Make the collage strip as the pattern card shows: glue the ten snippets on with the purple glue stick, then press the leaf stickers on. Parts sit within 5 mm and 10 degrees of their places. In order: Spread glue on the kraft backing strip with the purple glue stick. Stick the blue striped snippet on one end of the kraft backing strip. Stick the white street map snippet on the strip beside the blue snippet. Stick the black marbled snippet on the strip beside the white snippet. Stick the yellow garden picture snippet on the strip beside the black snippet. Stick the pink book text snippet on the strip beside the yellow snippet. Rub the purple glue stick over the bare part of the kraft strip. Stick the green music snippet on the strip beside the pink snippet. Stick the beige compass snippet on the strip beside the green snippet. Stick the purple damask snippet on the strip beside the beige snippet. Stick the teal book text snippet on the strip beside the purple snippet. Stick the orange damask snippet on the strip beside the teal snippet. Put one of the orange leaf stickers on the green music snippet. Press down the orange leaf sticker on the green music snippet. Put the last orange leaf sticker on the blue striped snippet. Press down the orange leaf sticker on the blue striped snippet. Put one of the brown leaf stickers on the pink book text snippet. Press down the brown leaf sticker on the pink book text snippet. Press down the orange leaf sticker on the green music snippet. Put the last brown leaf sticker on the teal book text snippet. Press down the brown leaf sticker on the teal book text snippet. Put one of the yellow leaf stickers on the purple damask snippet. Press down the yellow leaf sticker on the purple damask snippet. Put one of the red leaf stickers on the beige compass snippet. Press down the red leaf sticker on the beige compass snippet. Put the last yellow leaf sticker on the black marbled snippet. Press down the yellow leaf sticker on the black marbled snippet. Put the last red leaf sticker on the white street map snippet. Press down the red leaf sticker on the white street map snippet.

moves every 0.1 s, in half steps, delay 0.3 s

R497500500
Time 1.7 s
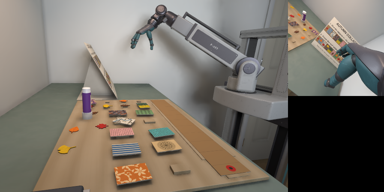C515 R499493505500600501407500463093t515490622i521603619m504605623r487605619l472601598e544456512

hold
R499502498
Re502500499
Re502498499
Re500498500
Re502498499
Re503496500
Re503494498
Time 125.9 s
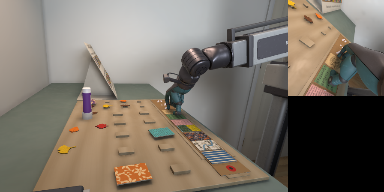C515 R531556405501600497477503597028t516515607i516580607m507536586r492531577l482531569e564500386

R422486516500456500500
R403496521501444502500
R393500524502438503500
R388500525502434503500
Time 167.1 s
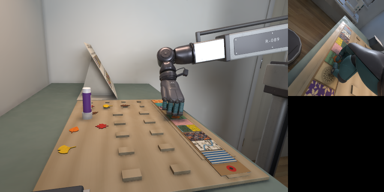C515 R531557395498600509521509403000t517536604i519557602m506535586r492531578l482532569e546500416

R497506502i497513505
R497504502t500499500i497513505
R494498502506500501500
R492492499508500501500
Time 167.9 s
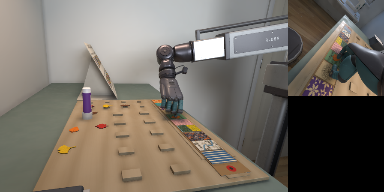C515 R530555397497599513521513403010t518530604i516574607m506536587r492532579l482532570e546497416

Ri501493498
Ri501492497
hold
Ri501496498
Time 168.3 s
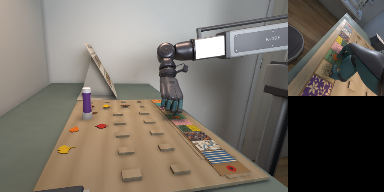C515 R530554398497599515521516404009t518530604i517572608m506536586r492532579l482532570e546496415

hold
hold
R488492494500508500500t500497500i500503500
R476484488499518498500t499493500i499506500
R456486478497532500500
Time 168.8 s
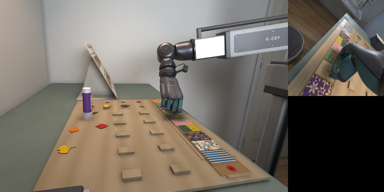C515 R530554398497599515521516404006t518530604i518566605m506536586r492532579l482532570e546496415

R440494470496544501500
R427498463494554502500t500499500
R420500458494560502500
R419500459494564502500
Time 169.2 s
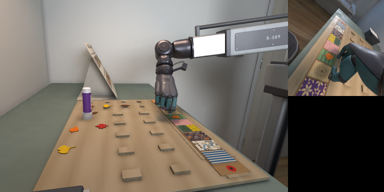C515 R522552394500599514501514401015t517524604i517571605m506536586r492532579l482532570e542495413

R419500459494564502500
R420500458494564505500
R419502456495564506500
R420502458495562506500
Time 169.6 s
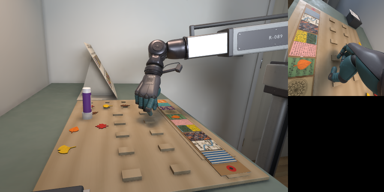C515 R506552385505599509458510410015t517524604i517572605m506536586r492532579l482532570e536495407

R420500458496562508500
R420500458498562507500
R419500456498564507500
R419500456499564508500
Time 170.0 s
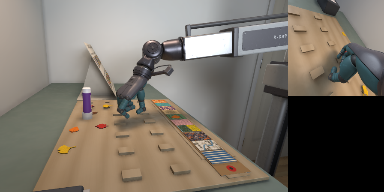C515 R490552376505600503423506437015t517524604i517572605m506536586r492532579l482532570e530497397

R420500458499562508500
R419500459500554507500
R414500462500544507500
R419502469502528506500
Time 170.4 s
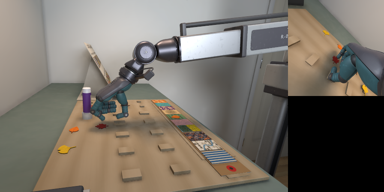C515 R473552367502600500403502477015t517524604i517572605m506536586r492532579l482532570e522498382

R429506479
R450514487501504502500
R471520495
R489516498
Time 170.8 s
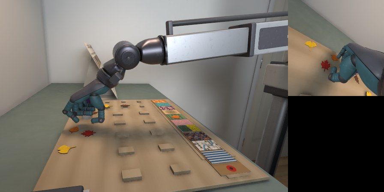C515 R457552360499600500400499498015t517524604i517572605m506536586r492532579l482532570e509499371

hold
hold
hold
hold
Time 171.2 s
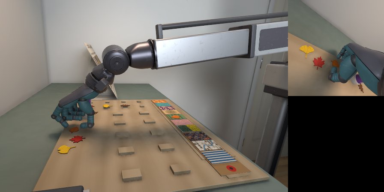C515 R453555359499600500400499499015t517524604i517572605m506536586r492532579l482532570e505502369

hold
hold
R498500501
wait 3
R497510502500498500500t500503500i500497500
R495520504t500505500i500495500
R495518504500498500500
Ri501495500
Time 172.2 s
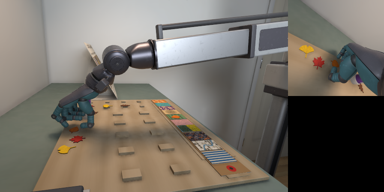C515 R453556359499600500400499498014t517524604i517571605m506536586r492532579l482532570e505502370

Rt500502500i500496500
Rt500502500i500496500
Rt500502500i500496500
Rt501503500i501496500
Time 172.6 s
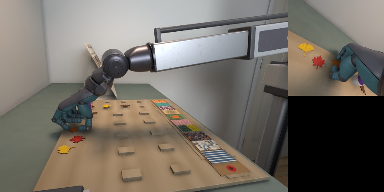C515 R452558360498600500400498497007t517529604i518566605m506536586r492532579l482532570e504504370

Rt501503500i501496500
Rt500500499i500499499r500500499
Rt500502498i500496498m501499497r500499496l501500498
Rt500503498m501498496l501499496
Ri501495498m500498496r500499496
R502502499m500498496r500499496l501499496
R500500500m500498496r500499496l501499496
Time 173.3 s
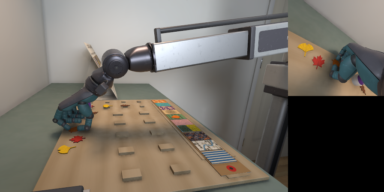C515 R452558360499600500400499497004t517530604i518563604m506535585r492531577l482532569e504504370

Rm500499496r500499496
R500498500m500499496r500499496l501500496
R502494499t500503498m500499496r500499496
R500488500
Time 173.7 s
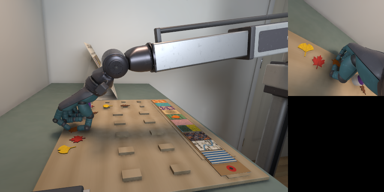C515 R452558360499600500400499497002t517531604i518564605m507533580r492530572l483531564e504504370

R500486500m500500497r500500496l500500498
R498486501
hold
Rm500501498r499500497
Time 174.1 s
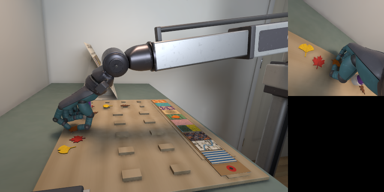C515 R453556359499600500400499497002t518531604i518564605m507532576r492529569l483531560e505502370

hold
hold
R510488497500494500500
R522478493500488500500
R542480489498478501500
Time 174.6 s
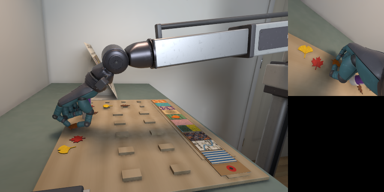C515 R453555360499600500400499497002t518531604i518564605m507533572r492529566l483531558e505501370

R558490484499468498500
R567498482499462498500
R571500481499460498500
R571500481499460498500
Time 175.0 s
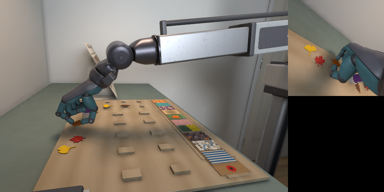C515 R457552358498600500401498489002t518531604i518564605m507533572r492529566l483531558e509499371

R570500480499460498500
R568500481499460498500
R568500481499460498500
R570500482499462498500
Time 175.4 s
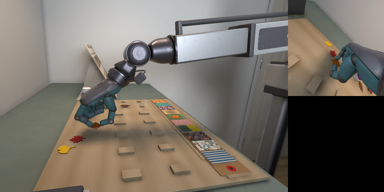C515 R474551354499600500409499459002t518531604i518564605m507533572r492529566l483531558e523498375

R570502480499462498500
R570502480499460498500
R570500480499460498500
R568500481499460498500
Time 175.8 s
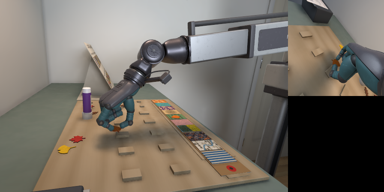C515 R488551350499600500424499436002t518531604i518564605m507533572r492529566l483531558e532498377

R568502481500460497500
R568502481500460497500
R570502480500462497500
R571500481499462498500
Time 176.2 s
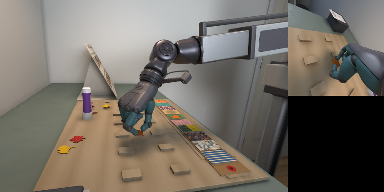C515 R503551346499600500445499417002t518531604i518564605m507533572r492529566l483531558e540497378

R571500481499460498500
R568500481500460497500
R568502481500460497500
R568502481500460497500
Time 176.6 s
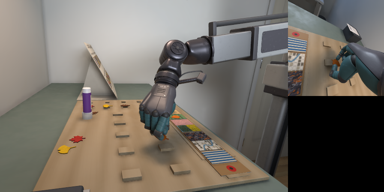C515 R517551342499600500469499405002t518531604i518564605m507533572r492529566l483531558e547497376

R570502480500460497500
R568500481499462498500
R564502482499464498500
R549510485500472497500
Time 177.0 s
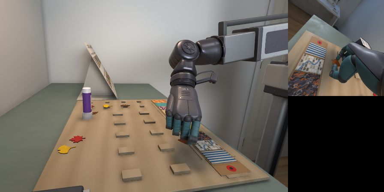C515 R530551338499600500494500400002t518531604i518564605m507533572r492529566l483531558e552497374

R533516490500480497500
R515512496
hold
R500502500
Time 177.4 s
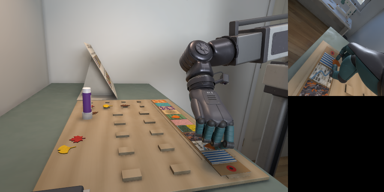C515 R544552334500600500520500402002t518531604i518564605m507533572r492529566l483531558e558498370

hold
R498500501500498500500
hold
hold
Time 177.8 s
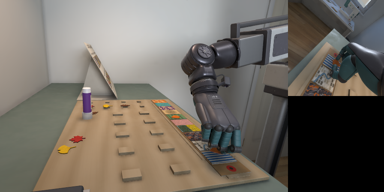C515 R546554334500600500523500403002t518531604i518564605m507533572r492529566l483531558e558499369

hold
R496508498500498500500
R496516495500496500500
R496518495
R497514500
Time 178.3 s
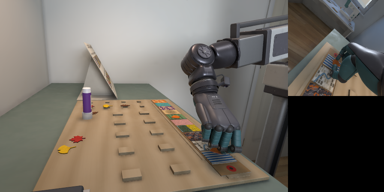C515 R545554334500600500524500403002t518531604i518564605m507533572r492529566l483531558e557499369

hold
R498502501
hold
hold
